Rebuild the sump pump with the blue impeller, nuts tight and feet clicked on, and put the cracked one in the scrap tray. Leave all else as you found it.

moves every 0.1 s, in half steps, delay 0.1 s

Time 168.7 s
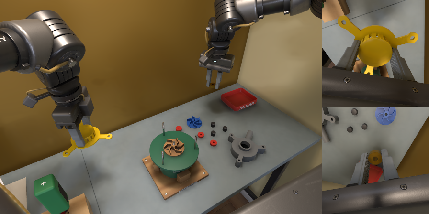C540 R545617413500600499414500552023e596529378 L442606346500600500503500600055e429522286

R499620502502526501500e507590545
R501618498502524501500
R501610498500522500500
R498600499500520500500e493576524
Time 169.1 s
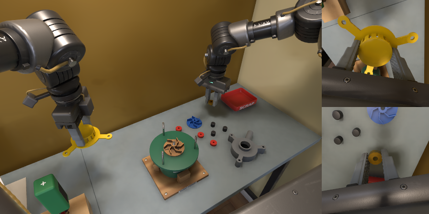C540 R546641415500600500426500567023e597547387 L442606346500600500503500600055e429522286

R498576499500514500500e498568520
R500546500e502546513
R500520500
R501506498
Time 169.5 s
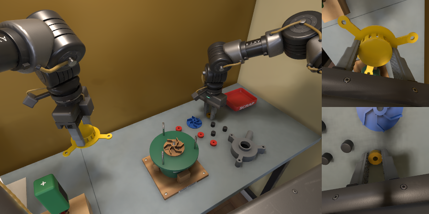C540 R546656415500600500433500574023e596560391 L442606346500600500503500600055e429522286

hold
hold
hold
R500500500500500500540
R500500500500500500540
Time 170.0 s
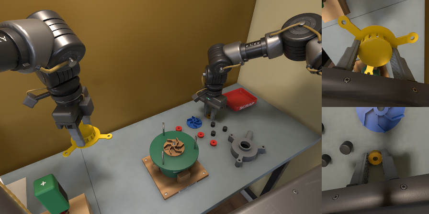C540 R546657415500600500433500574023e596560391 L442606346500600500503500600055e429522286

R500500500500500500540
R500500500500500500540
R500500500500500500537
hold
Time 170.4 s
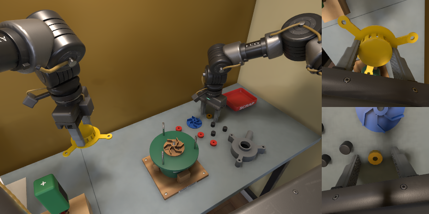C540 R546657415500600500433500574065e596560391 L442606346500600500503500600055e429522286

hold
hold
R500480500
R500446500
R500412500500498500500
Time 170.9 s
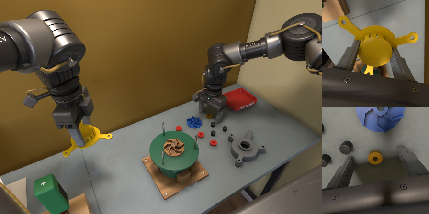C540 R546657415500600500433500574080e596560391 L442606346500600500503500600055e429522286

R501392498500496500500
R501384498500494500500
R501382498500494500500
R497384496500494500500
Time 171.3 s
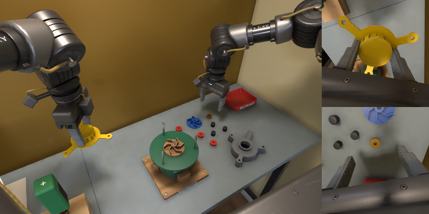C540 R546637415500600500431500573080e599547388 L442606346500600500503500600055e429522286

R492386489500494500500
R481394473500492500500
R467410449500490500500e476428452
R453440428498490499500e470440456
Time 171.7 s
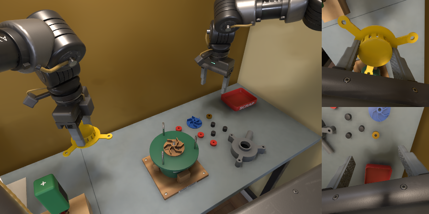C540 R544615413499600500428499569080e598534381 L442606346500600500503500600055e429522286

R444466411499490497500
R438488403500490500500
R436498402500490500500
R436500402499490502500
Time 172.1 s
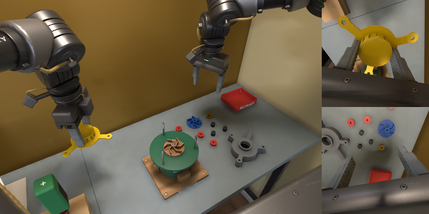C540 R534606396500600500423500564080e592525374 L442606346500600500503500600055e429522286

R436498402498492499500
R437498400500492500500
R436500402500490500500
R436500402499490502500
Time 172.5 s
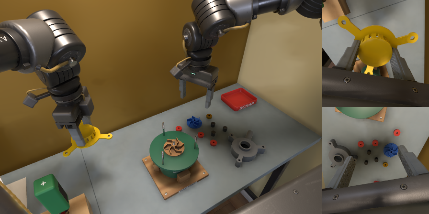C540 R521606377501600500420500560080e583524370 L442606346500600500503500600055e429522286

R438500403497490501500
R443510410497492501500
R452530427500494500500
R469552453500496500500
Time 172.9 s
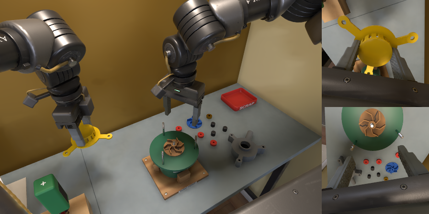C540 R509606358500600500416500554080e570524363 L442606346500600500503500600055e429522286

R487570479
R497576496
R502578501
R500568500
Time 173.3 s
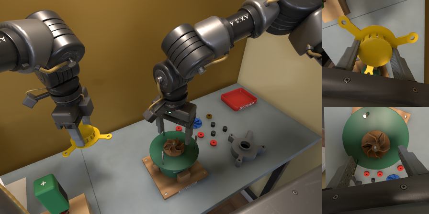C540 R504619352500600500415500552080e563531365 L442606346500600500503500600055e429522286

R500550500
R500530500
hold
hold
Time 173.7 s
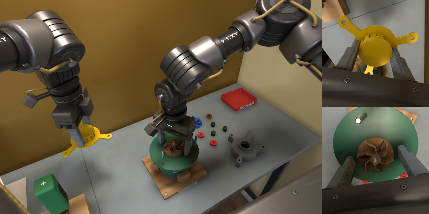C540 R504629352500600500415500552080e561538368 L442606346500600500503500600055e429522286

hold
hold
R500500500500500500460
R502500501500500500460
R502500501500500500460
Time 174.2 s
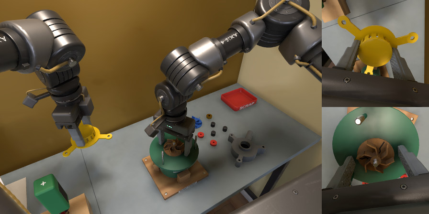C540 R504630352500600500415500552080e561538368 L442606346500600500503500600055e429522286

R501500498500500500460
R501496498500500500490
R500474500500500500490
R500448500500500500490
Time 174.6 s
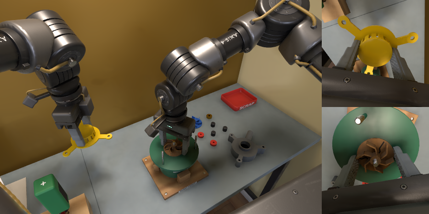C540 R504630352500600500415500552065e561538368 L442606346500600500503500600055e429522286

R500430500
R503426499
R502426501
R506432506500502500500
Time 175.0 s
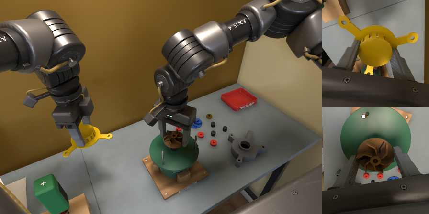C540 R505618352500600500415500552065e564531365 L442606346500600500503500600055e429522286

R524444527500516500500
R546462553500534500500
R566480578500548500500e569488532
R573496590500552500500e576486529
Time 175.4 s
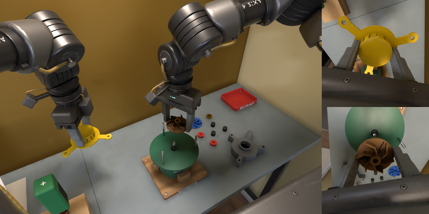C540 R509607357500600500421500561065e571525364 L442606346500600500503500600055e429522286

R575504591500554500500e574492528
R575508591500556500500e571504533
R573512590500556500500
R573520590500554500500
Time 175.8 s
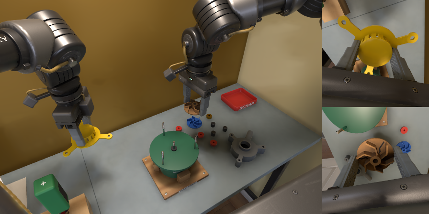C540 R523607374499600500448500586065e585524371 L442606346500600500503500600055e429522286

R573526587501554498500
R573530587501554498500
R571532586501554498500
R571536586500554500500
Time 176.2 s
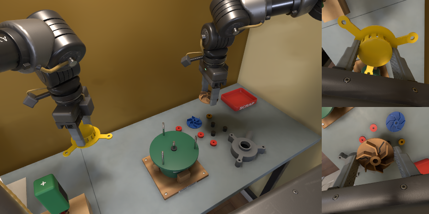C540 R538611392500600500483500599065e598529378 L442606346500600500503500600055e429522286

R572536584500554500500
R573536587500556500500
R573534587503556499500
R571534586503554499500
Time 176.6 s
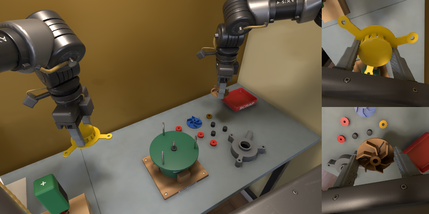C540 R550618407500600499516501599065e607536383 L442606346500600500503500600055e429522286

R569534585501554498500
R571536586500554500500
R571536586500554500500
R573536587502554501500
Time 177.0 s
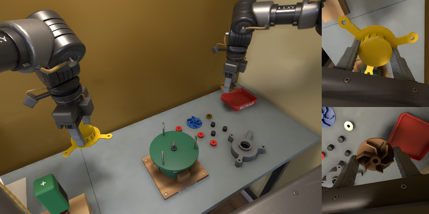C540 R566625426500600499555501583065e612544387 L442606346500600500503500600055e429522286

R569538585501554498500
R565542580501552498500
R547554559501538498500
R529560537503522499500
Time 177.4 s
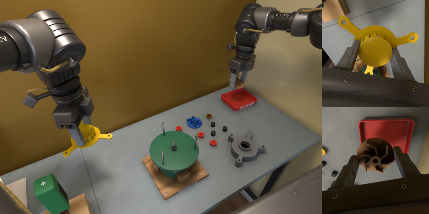C540 R580633442500600499582501558065e611553390 L442606346500600500503500600055e429522286

R512544516502510501500
hold
hold
R497498498
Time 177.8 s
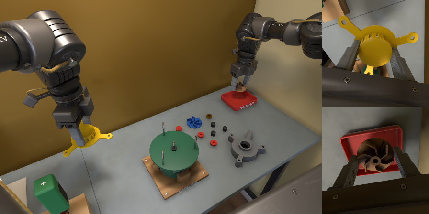C540 R585642447500600500588500548065e611560392 L442606346500600500503500600055e429522286

hold
hold
R504524481500504500500
R508546465500506500500e547508501
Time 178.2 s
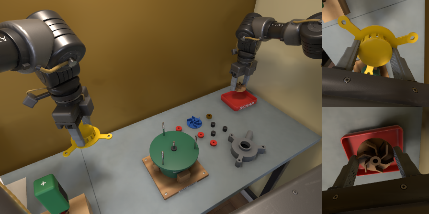C540 R584642447500600500588500548065e611560392 L442606346500600500503500600055e429522286

R510560466500506500500e546520503
R506558481500504500500
R502550492
R499538497
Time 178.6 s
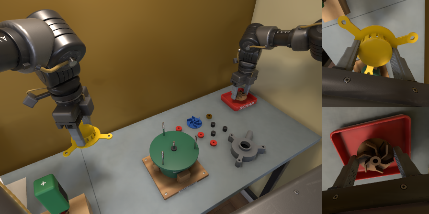C540 R586652442500600500589500545065e618563393 L442606346500600500503500600055e429522286

R498518499
hold
hold
hold
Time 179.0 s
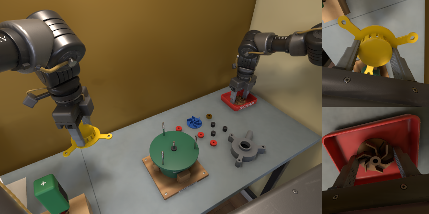C540 R585657441500600500589500545065e618567393 L442606346500600500503500600055e429522286

hold
R500500500500500500517
hold
hold
hold
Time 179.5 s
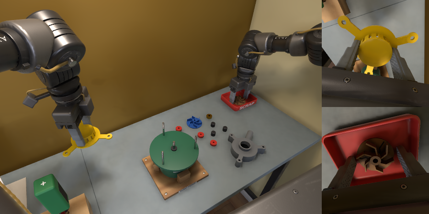C540 R585657441500600500589500545082e618567393 L442606346500600500503500600055e429522286

R500480500
R500444500500498500500
R488410493500496500500
R470394483500490500500
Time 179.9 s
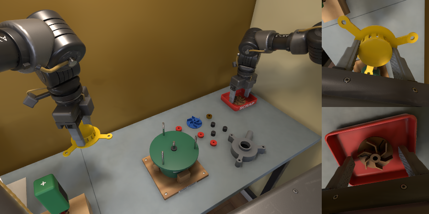C540 R585653442500600500589500545082e619564393 L442606346500600500503500600055e429522286

R442412469500486500500
R416442457500484500500
R399472448498486499500
R393488446500486500500e436476491
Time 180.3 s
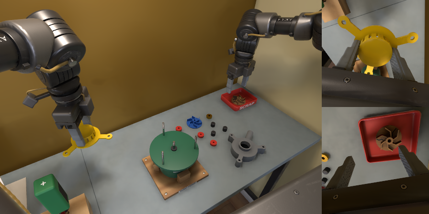C540 R575636436500600500585500552082e615553390 L442606346500600500503500600055e429522286

R389498444500486500500e429476488
R392500444500486500500e427482487
R393500442499486502500
R390500443499486502500
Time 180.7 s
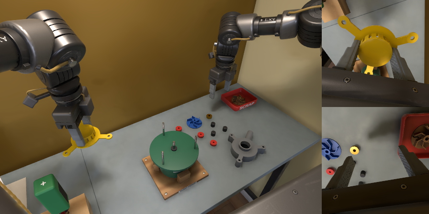C540 R554634426500600500580499560082e601549388 L442606346500600500503500600055e429522286

R393508445500486500500
R397518447500484500500
R416540457500486500500
R447560472500488500500
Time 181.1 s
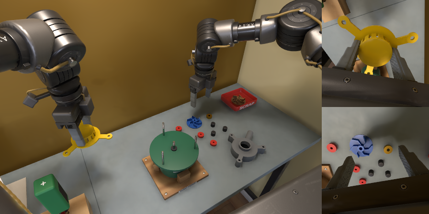C540 R533636415500600500573500568082e585550385 L442606346500600500503500600055e429522286

R476560486
R493534496499496502500
hold
hold
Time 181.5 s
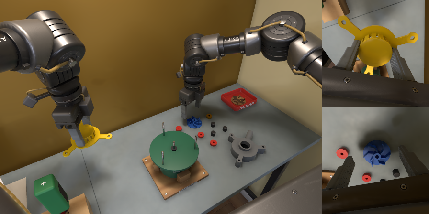C540 R525646411500600500569500572082e578557385 L442606346500600500503500600055e429522286

hold
R512526486500506500500
R523552476500510500500
R524564477500510500500
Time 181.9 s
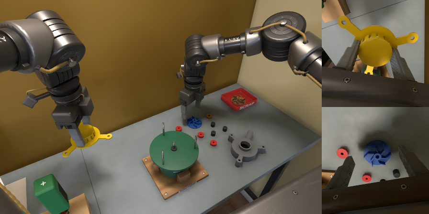C540 R526647410500600500570500571082e579558386 L442606346500600500503500600055e429522286

R513552489
R505532496
hold
R500500500
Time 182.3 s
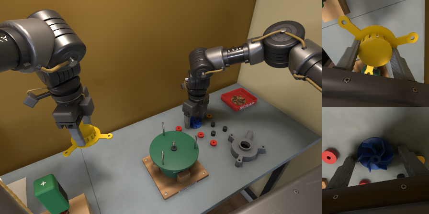C540 R529658407500600500573500568082e583564388 L442606346500600500503500600055e429522286

hold
hold
R500500500500500500460
R500500500500500500460
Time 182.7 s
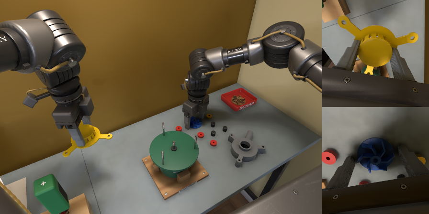C540 R529658407500600500573500568082e583564388 L442606346500600500503500600055e429522286

R500500500500500500460
hold
R500500500500500500460
R500500500500500500490
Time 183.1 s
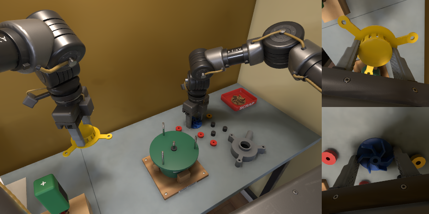C540 R529658407500600500573500568063e583564388 L442606346500600500503500600055e429522286

R500480500500500500490
R500448500500500500490
R500414500500502500500
R501394498500504500500
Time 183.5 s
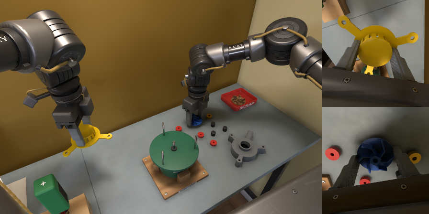C540 R529652407500600500573500568063e583562388 L442606346500600500503500600055e429522286

R499386497500506500500e506422478
R498384499500506500500e500410468
R499386497500506500500e496414463
R498386492500506500500e494416458
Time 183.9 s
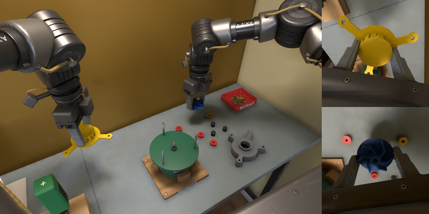C540 R529629407500600500576500565063e585547384 L442606346500600500503500600055e429522286

R491394474500508500500e491422456
R479406452498510499500e487428454
R468432427498510499500e483442456
R460460408500510500500e482458462
